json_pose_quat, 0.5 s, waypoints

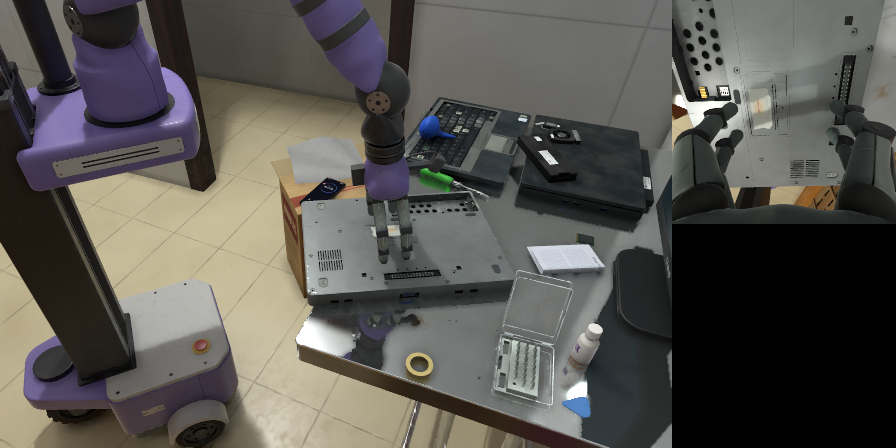R 411 -396 768, 9 -3 -100, -30 -95 0, 103, tips 18 -59 147, 18 59 147, -18 61 147, -18 -60 147. Camera 86 -945 1311, 30 71 -64, 92 -39 -1
{"arm": {"position": [0.411, -0.396, 0.768], "rotation": [0.009, 0.987, -0.154, 0.045], "gripper": 0.103, "thumb": [0.018, -0.059, 0.147], "index": [0.018, 0.059, 0.147], "middle": [-0.018, 0.061, 0.147], "ring": [-0.018, -0.060, 0.147]}}

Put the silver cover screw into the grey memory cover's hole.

{"arm": {"position": [0.377, -0.435, 0.775], "rotation": [0.024, 0.978, -0.153, 0.143], "gripper": 0.069, "thumb": [0.018, -0.047, 0.147], "index": [0.018, 0.036, 0.136], "middle": [-0.018, 0.041, 0.143], "ring": [-0.018, -0.039, 0.140]}}
